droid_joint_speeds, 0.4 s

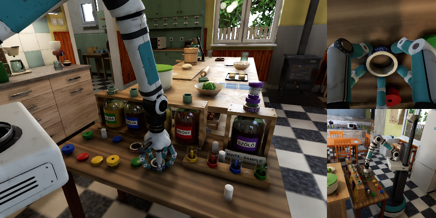R joints -3 47 117 1 16 -48, 493 24 20, 0 0 -100, 64 77 0, 63, tips 0 -40 146, 39 -13 146, 23 32 147, -23 32 147, -38 -12 147. Torso joints 693. Base. Camera 117 -390 491, 65 65 -40, 69 -72 -3

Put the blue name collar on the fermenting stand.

[0.00, 0.01, 0.00, 0.00, -0.01, 0.00, 0.70, 0.000, 0.017, 0.000, -0.008, 0.002, 0.000, -0.009, -0.013, 0.000, 0.009, -0.013, 0.000, 0.019, 0.006, 0.000, 0.000, 0.000, 0.000, 0.000]
